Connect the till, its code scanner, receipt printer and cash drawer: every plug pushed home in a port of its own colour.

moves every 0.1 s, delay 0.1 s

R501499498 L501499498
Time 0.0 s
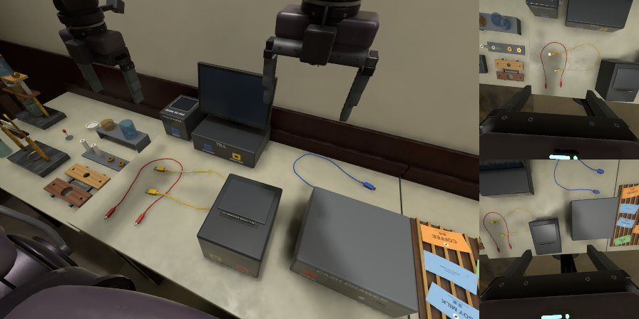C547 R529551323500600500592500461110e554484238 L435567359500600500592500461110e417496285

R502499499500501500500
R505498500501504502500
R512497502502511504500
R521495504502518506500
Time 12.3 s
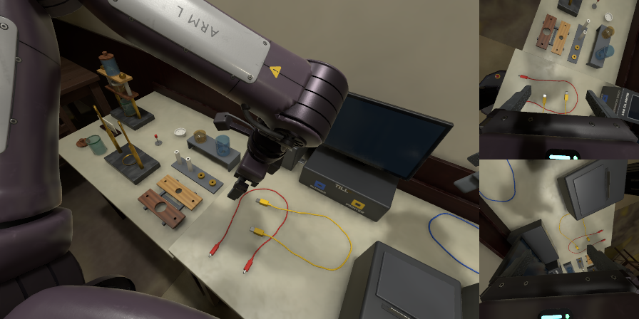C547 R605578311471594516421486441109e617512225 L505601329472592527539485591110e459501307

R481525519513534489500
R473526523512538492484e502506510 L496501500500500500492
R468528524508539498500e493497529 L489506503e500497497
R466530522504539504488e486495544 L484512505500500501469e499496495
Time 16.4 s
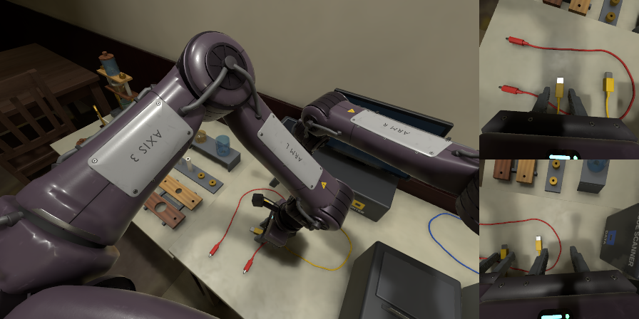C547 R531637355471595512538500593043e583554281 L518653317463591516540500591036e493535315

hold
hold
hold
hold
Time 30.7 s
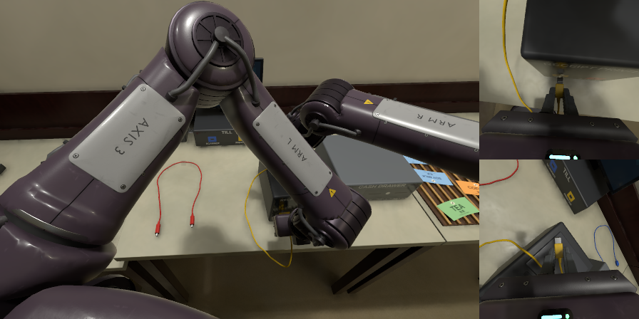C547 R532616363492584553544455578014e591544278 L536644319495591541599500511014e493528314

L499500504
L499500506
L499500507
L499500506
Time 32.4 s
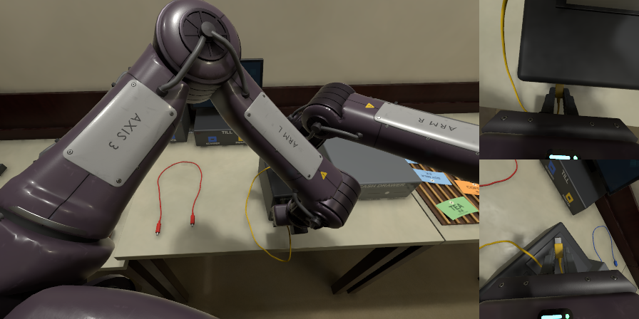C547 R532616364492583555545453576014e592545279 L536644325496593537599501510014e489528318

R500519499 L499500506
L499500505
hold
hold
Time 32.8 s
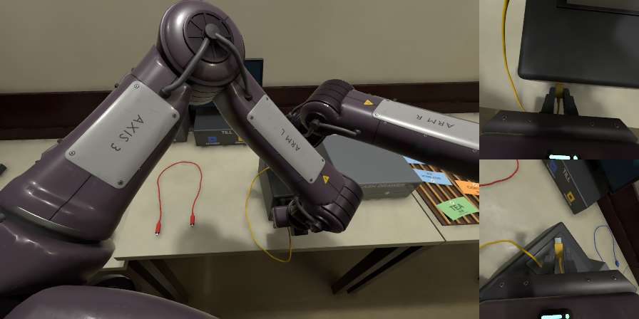C547 R532616364492584553544455578014e591544279 L536644324495592539599501511014e490528317

L499500502
L500500499
L500500498
hold
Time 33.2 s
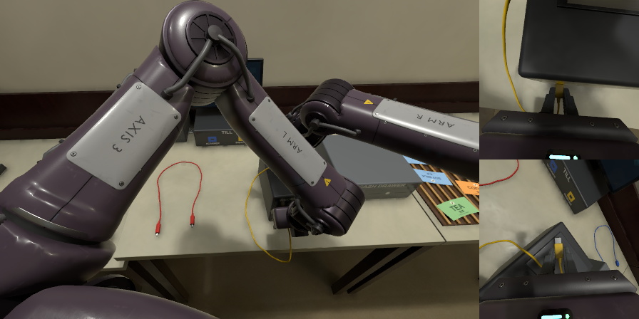C547 R532616363492585553544456578014e591544278 L536644324495591540599500511014e491528316

hold
R500508500 L500500499
R500498500 L500500500499500500513
R500496499e498493500
R499496499e499496500 L499500500
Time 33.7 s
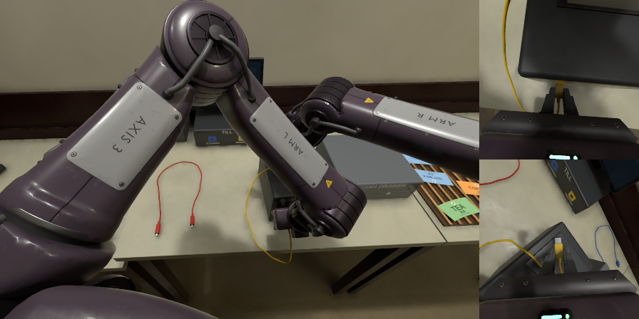C547 R532615362492585551543457579014e591544277 L536644323495591540599501511014e491528314

Re499501501
hold
hold
R500498499 L500499498
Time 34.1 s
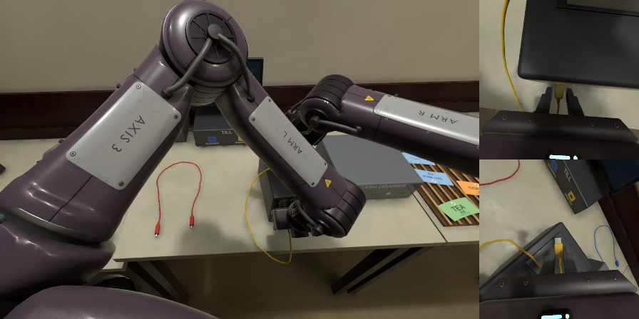C547 R531615362492585552543456579014e590543277 L536644322495592540599501512027e491528314

R500494499 L500496497
R500490499 L500491495
R499482498 L500483492
R499473498500501500500 L500475489
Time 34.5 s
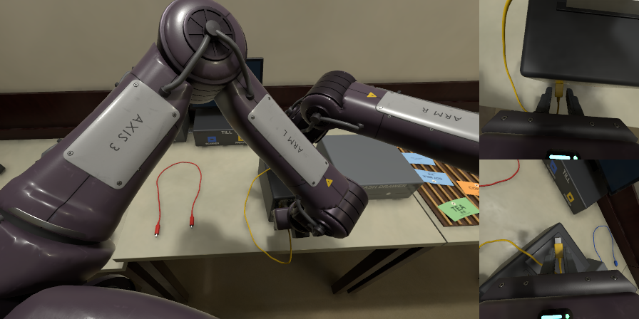C547 R532613362492585552543456579014e591542276 L536642321495592540599500511027e490526314

R500466499500503500500 L501468485
R501462499499506501500e492481499 L501464484
R508465496497512502500e491481499 L496464487
R517471494495519503500e491479497 L489466492
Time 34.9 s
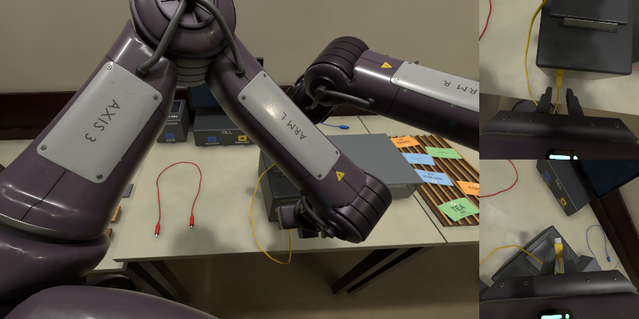C547 R532599362494586551547457577014e589535275 L536629316495592540599500511027e488518311

R530483491495525504500e497477492 L481471501
R542493489495528505500e504477488 L474476508e469478497
R548498487495529506500e509479485 L472479511e468475493
R550500485496529507500e510481484 L474480510e468481496
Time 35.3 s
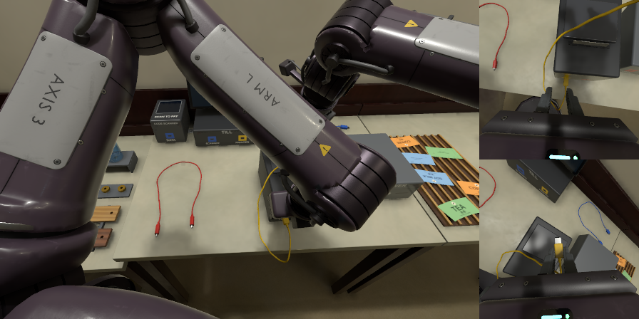C547 R542590359504589546571465561014e589524272 L530616315495592540599500511027e477508310

R551501484497529507500e510482483 L480485507
R551500485497529508500e512490485 L487491505
R550500486498529508500e515498488 L493496502
R550501486499529508500e515498487
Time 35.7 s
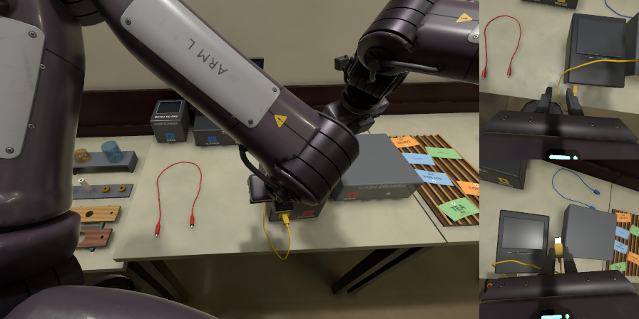C547 R568590352513593535596478520014e595517264 L520609320495592540599500511027e465503308

R549501486500529508500e515500487
R547501486501529507500e517506489
R538508489502528506500e515511494
R527518492502526506500e512515499
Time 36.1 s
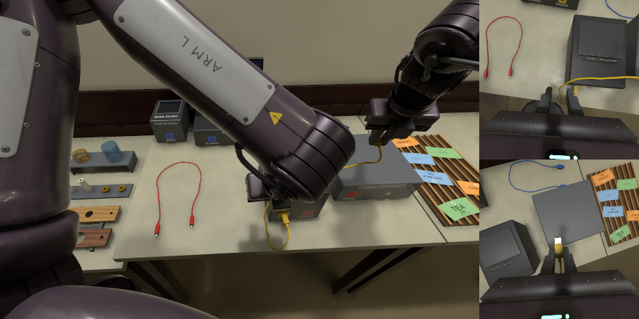C547 R589591347516595528597491476014e602517257 L519608320495592540599501511027e464502308

R514531495502522505500e509519504
R504537498502516504500e507520506
R499531499501509502500
R499519499
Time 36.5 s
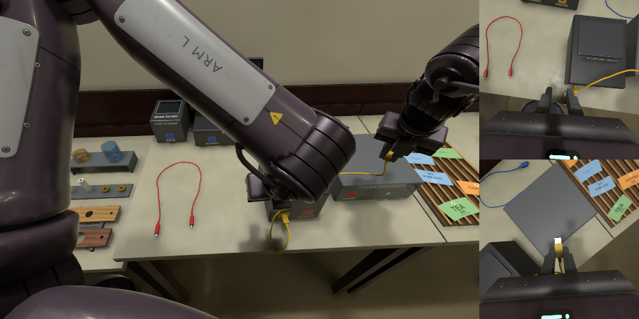C547 R597604344517595525583499445015e607524257 L519608320495592540599501511027e464503308

R498508499
R499502499501500500500
R499499499
hold
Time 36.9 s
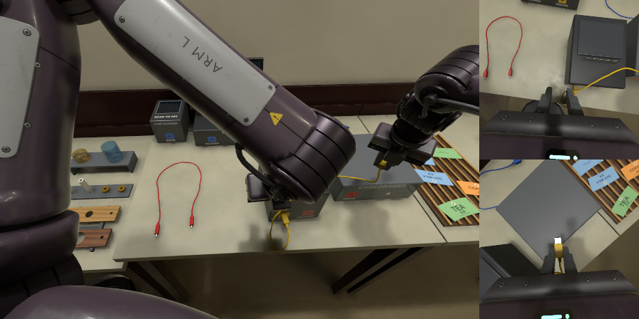C547 R597609344518595526582500442015e608527258 L519608320495592540599501511027e464503308

hold
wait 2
L499499498
hold
hold
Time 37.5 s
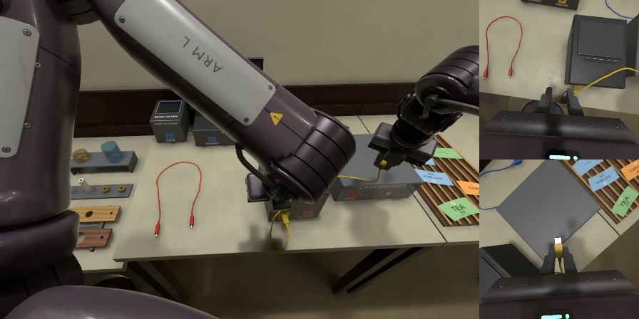C547 R597609344518595526582500442015e608527258 L519608320495592540599501511027e464502308

hold
R499498499 L499498500
R499492499e498494503 L499493500e500494501
R499485499e498486503 L499485499e501486501
R499479499e498481503 L499479498e501481501
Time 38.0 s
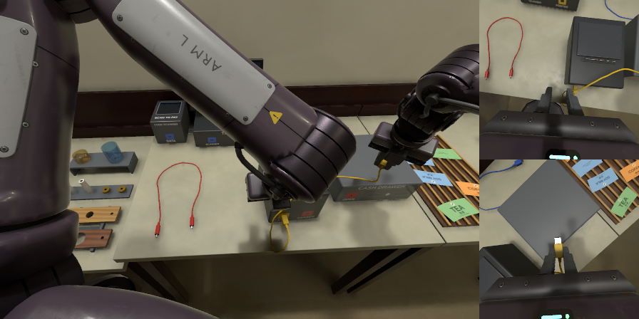C547 R597609344518595526582500442014e608528258 L519608320495592540599501512027e464503308

R499475499e498480502 L499475498e499479500
R499474499e498479502 L499474499e498479499
R499477499e498481503 L499477500e499481500
R499480499e498482503 L499480500e500482501
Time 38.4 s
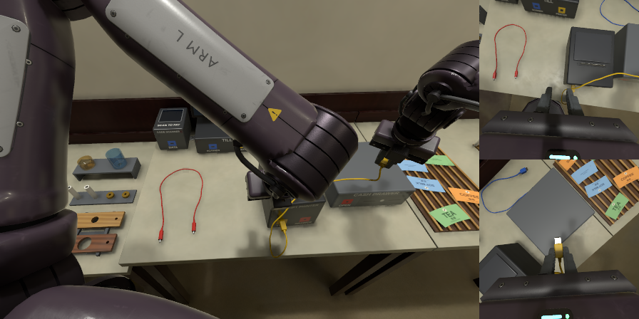C547 R597607345517595526582501442014e608526258 L519607320495592540599500511027e463502308

R499481499e498482503 L499481499e501482501
R499481499e499482503 L499482499e502482502
R499480499e499482503 L499481499e502481502
R499479499e498481503 L499479499e501481501
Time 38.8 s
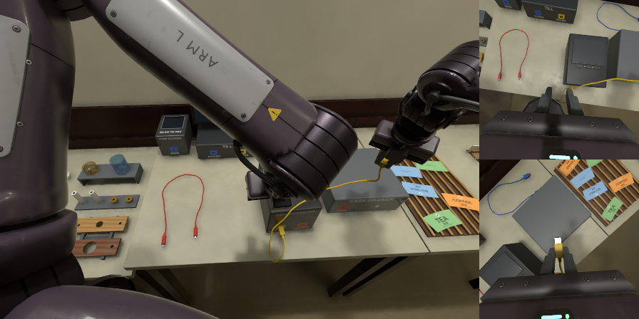C547 R597607344518595526582500442014e608528258 L519607320495592540599501511027e463503308

R499479499e498481503 L499479499e501481501
R499481499e499482503 L499482499e502482502
R499486499e499485503 L499487499e504485503
Re499492503 L499493499e503492503
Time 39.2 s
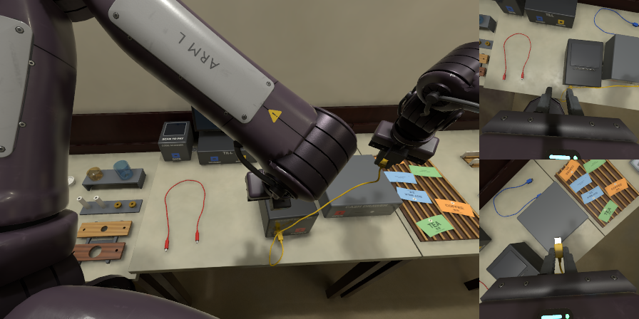C547 R597608345518595526582500442014e608527258 L519607320495592540599501511027e463502308

R499498499
L499500499
hold
R499498498
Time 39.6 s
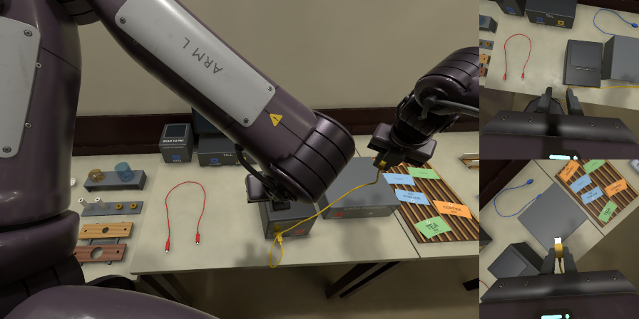C547 R597609345518595526582500442014e608527258 L519609320495592540599501511027e464503308

hold
B501499505
B504498515
B507497528
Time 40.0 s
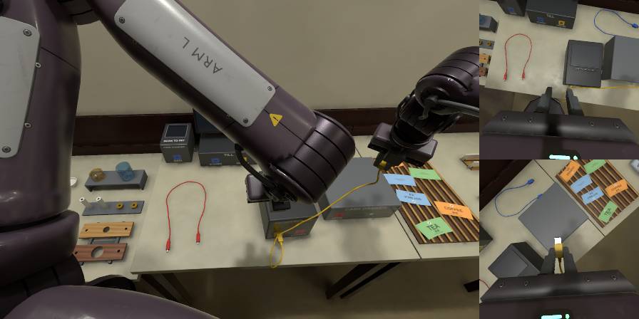C547 R597609344518595526582501442014e608527257 L519609320495592540599501511027e465503309

B511495540
B514494551
B516493559
B517493566
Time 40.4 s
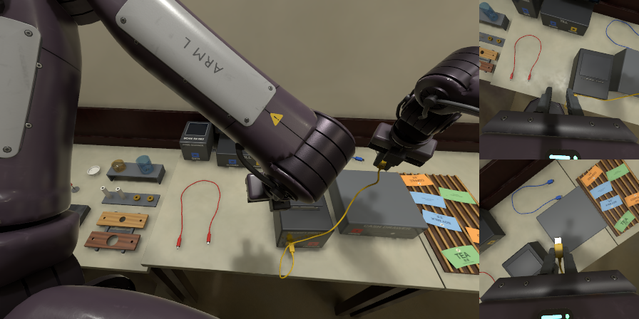C547 R597609345517595526582501443014e608527255 L519609320495592540599501511027e466503309

B518493571
B519492574
B519492573
B518492571
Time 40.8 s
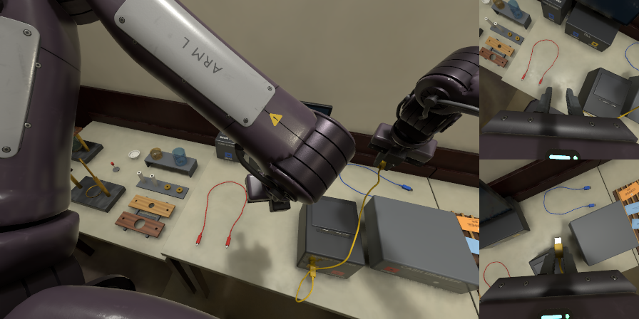C547 R597609344518595526582500442014e608527254 L519609320495592540599501511027e466503308

B518493568
B516493562
B514494553
B511495543
